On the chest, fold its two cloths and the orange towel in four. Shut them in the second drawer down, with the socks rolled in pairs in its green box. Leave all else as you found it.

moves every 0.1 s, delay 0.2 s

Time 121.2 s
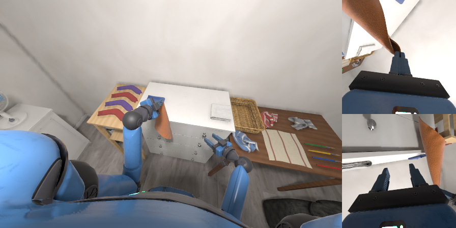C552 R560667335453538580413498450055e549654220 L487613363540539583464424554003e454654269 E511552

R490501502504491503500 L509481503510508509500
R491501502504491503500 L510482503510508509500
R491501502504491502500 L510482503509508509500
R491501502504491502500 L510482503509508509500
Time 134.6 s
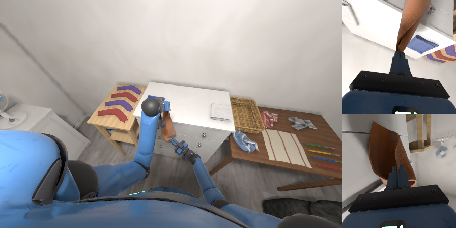C552 R500706350430516569430500429007e554654243 L493628364519573566402521504003e463649283 E511552

R501504497498501498500 L499505499495488491500
R500504497497501497500 L499505499495487491500
R500503497497501497500 L499504499495487491500
R501503497498502498500 L499504499495487491500
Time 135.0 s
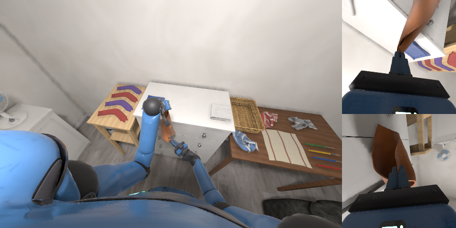C552 R501708348432521570428500430007e555655241 L492630364516576563407534484003e463649283 E511552

R500503497498501498500 L499504499495487490500
R500502497498501498500 L499504499496488490500
R501502497498501498500 L499503499496488491500
R501502497498501498500 L499503499496487491500
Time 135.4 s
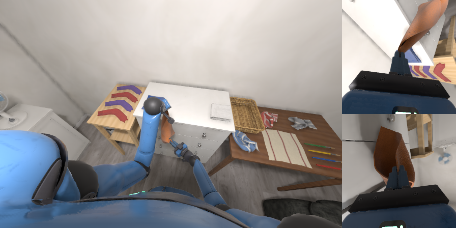C552 R501710347434526570427500432007e555655238 L492632364516578560420546461003e463649283 E511552

R501501498498501498500 L499502500497486491500
R500502498498501498500 L499503500497487491500
R500502497498501498500 L499503499497487491500
R501501497 L499502499498486491500
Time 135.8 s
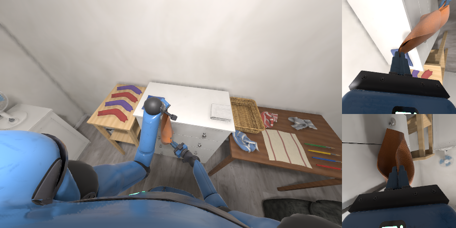C552 R501711346436530570426500433007e555655236 L491634364514579559437553444003e463649283 E511552

R501501498498500499500 L499502499498486491500
R501502498498501498500 L500502499497487491500
R501502498498501498500 L500502500497487491500
R501501498498501498500 L499502500498487491500
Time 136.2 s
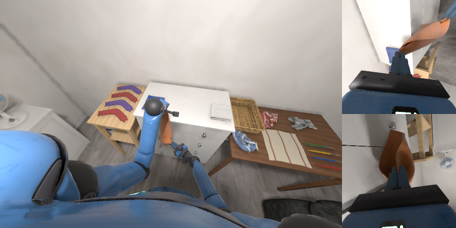C552 R501712345437534570426500433007e556655235 L491635364513580559458558430003e463649282 E511552

R501500498 L499502499498487491500
R501501497499501499500 L499501499497487491500
R501501497498501498500 L500501500497486491500
R501501498498500498500 L500501500497487491500
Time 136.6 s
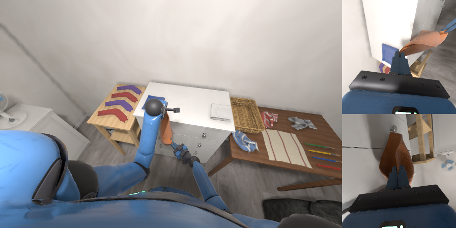C552 R502712344439537570425500434007e556655234 L491636363512580558478560423003e463650282 E511552

R501501499498500499500 L500500499498490493500
R500500499 L499500499499492495500
R500500499500500499500
hold
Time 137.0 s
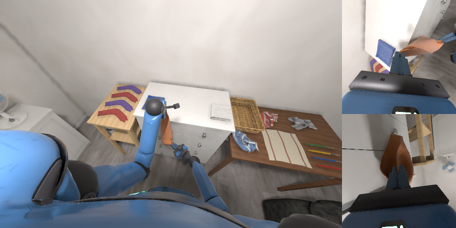C552 R502713343440540569425500434007e556655233 L491636363512581558499558419003e463650282 E511552

hold
hold
hold
hold
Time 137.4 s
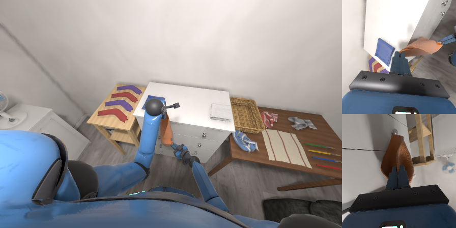C552 R502713343440540569425500434007e556655233 L490636363511581558502558418003e463650282 E511552

hold
hold
hold
hold
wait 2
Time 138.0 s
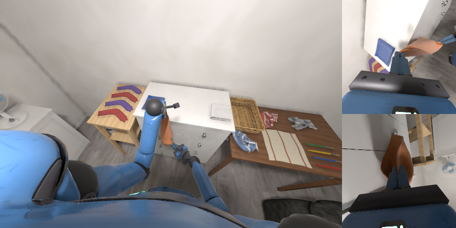C552 R502713343440540569425500434007e556655233 L490636363511581558501558418003e463650282 E511552

hold
R497499496499500499500 L500499501499497498500
R494499491498499498500 L501499501499493495500
R491498486497497498500 L501500501499490493500
R490496482497496497500 L500500501498488492500
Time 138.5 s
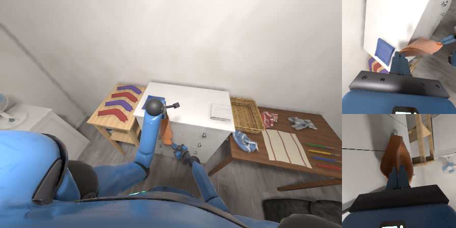C552 R502713342440541569425500434007e557655232 L490636364511581557504557418003e463649282 E511552

R490494479496496496500 L500499502498487491500
R490491479496496497500 L501499503498487490500
R490490477496496497500 L501499503498487490500
R491489476497496496500 L500499503499487491500
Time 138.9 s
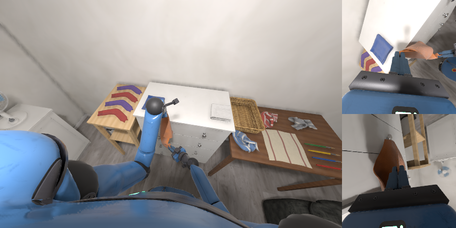C552 R498711335439547563428500430007e558655227 L491636364511581557525554419003e463649283 E511552

R492487473499496496500 L500500503499487491500
R492484469500495497500 L501500503498487491500
R493479466501494497500 L501499504498487491500
R495476467502494497500 L501499504498487491500
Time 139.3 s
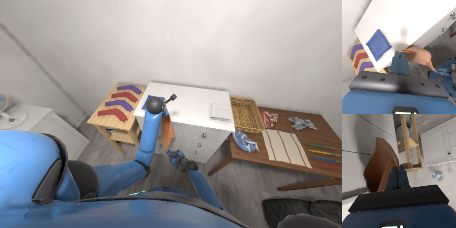C552 R494706324438554558432501426007e562654220 L491636366511581558548546425003e463649284 E511552

R498476473502495497500 L501499504499489491500
R503476480501496496500 L501500503499491493500
R512476485501499495500 L500500503499497495500
R520477488501502494500 L499499502500503497500
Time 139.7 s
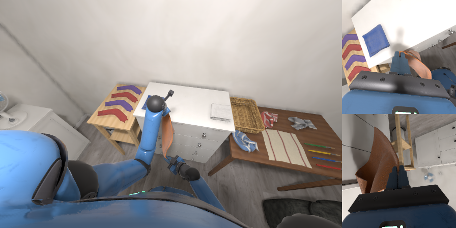C552 R492696310437556554439506421006e569651211 L491636368512581558567537435003e464648285 E511552

R526477489501503493500 L498499502501505499500
R529477488502503492500 L499500502501505499500
R530478489502503492500 L499500501501506499500
R530478492502502492500 L498499501502508500500
